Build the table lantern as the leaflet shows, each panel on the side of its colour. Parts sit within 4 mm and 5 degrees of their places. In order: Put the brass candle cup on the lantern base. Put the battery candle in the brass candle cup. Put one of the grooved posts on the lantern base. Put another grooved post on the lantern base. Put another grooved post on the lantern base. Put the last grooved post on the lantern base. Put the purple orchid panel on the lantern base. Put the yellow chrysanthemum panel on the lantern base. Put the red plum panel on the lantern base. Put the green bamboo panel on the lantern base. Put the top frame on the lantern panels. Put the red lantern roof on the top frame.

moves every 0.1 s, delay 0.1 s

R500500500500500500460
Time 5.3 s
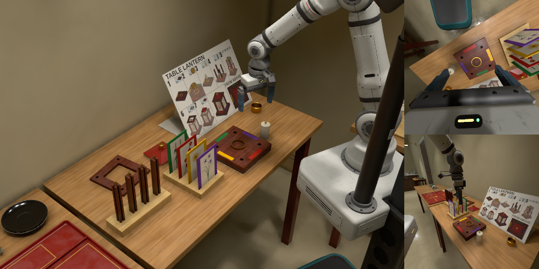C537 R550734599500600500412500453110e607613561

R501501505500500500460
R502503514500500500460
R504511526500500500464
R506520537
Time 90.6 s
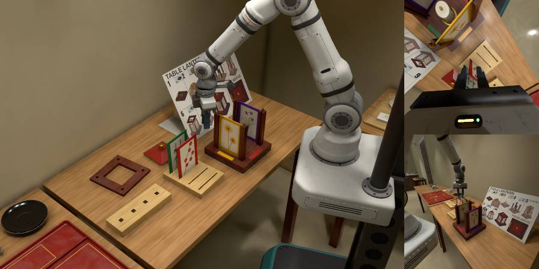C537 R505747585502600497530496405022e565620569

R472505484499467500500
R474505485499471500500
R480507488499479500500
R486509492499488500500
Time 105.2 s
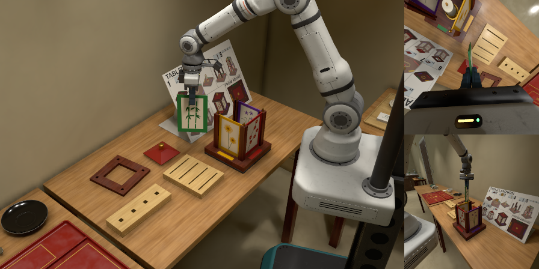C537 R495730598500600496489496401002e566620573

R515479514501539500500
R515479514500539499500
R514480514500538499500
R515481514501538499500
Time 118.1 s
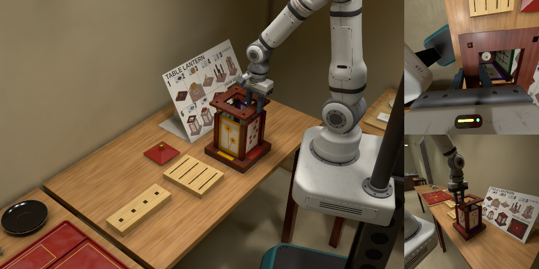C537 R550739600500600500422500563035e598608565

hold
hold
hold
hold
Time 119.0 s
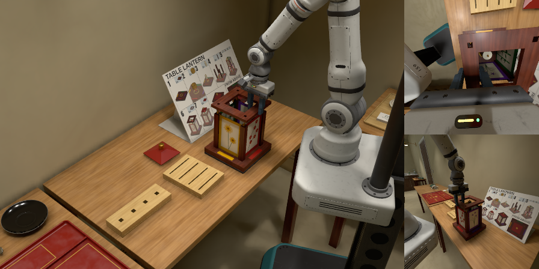C537 R551741601500600500422500563035e596609567

R499504500
R500504500
R500505500
R500505500
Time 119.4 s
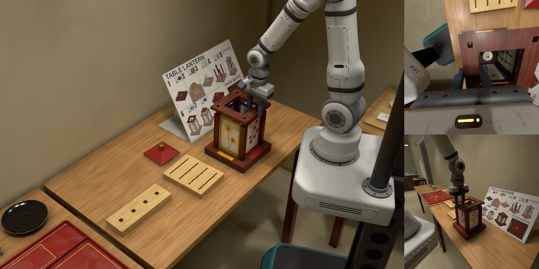C537 R551744601500600500422500563035e594609569

R500505500
R500505500
R500505500
R500504500
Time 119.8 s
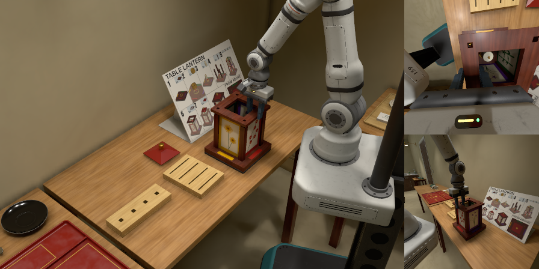C537 R551746601500600500422500563035e592610570

R500504500
R500505500
R500504500
hold
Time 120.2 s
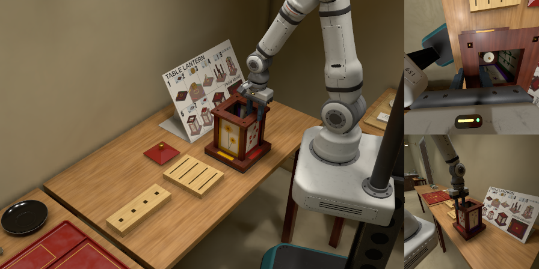C537 R551748601500600500422500563035e590611572

R500499500
hold
hold
hold
hold
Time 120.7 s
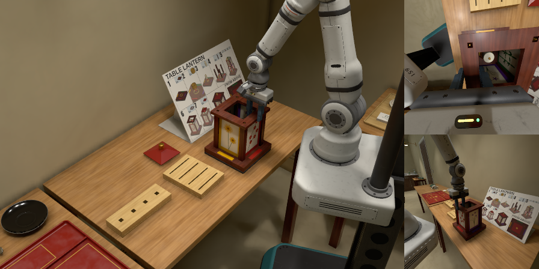C537 R551748601500600500422500563035e590611572

hold
R500500500500501500513
hold
hold
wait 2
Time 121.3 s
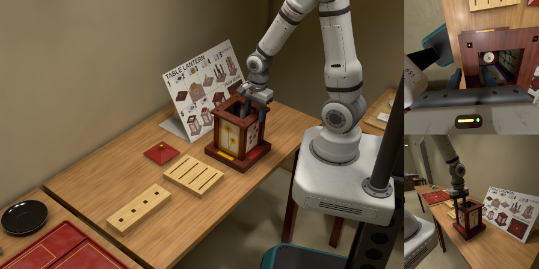C537 R551748601500600500423500563048e590611572

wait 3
R500491500
R497483499500500500493
R486480498
R472483497
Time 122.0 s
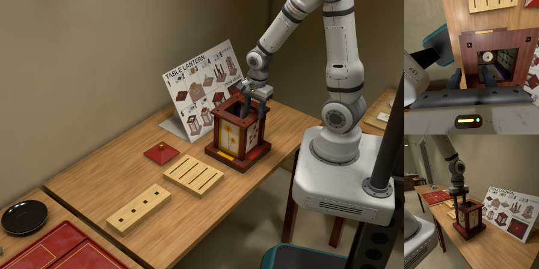C537 R550744600500600500423500563047e593610569

R456486496
R445490496
R440496497
R439503499
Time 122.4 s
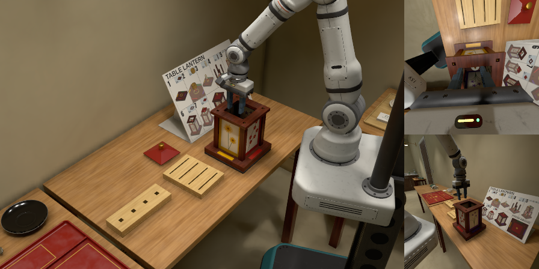C537 R530738599500600500423500563041e587611569

R440511500
R442518502
R445526505
R448532507
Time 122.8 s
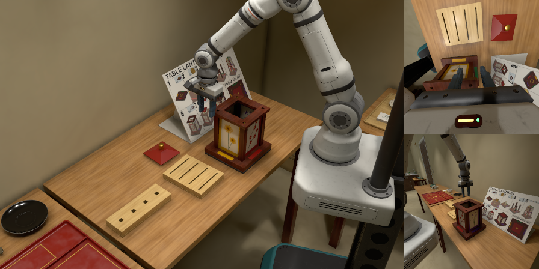C537 R504744599501600500423501563041e568619573

R450536508
R452538508
R453539508
R454539509
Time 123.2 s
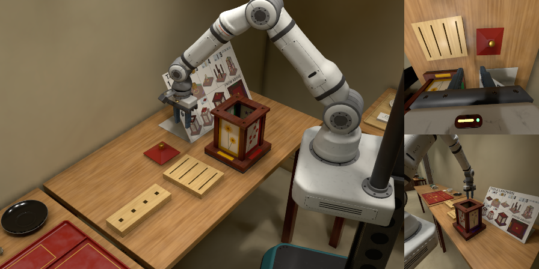C537 R482759602501600500423501563041e548635579

R458538508
R464536507
R477530505
R488522503
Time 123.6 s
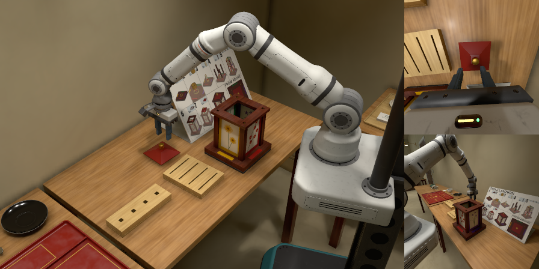C537 R465775605501600500423501563041e533654582

R496511502
hold
hold
hold
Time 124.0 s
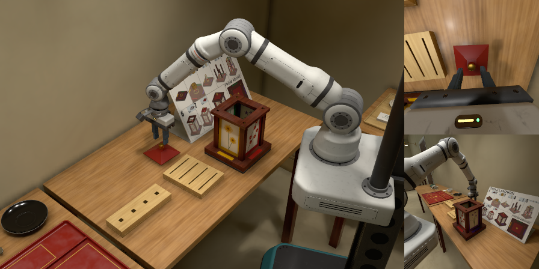C537 R463779605500600500423500563041e529659583

R500500500
hold
R500505500
R501514500
R501520500
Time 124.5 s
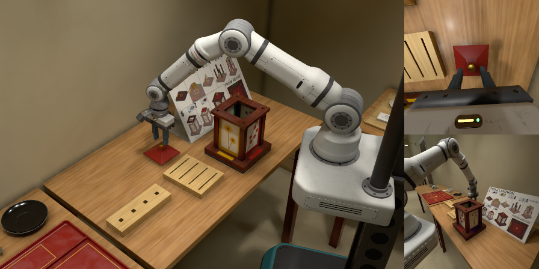C537 R463781605500600500423500563041e529660583

R500520500
R500514500
hold
hold
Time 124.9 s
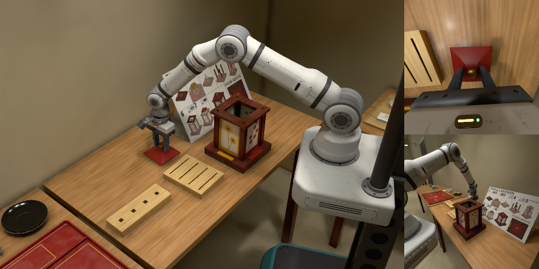C537 R463788605500600500423500563041e527665584

R501500500500500500470
hold
R500500500
hold
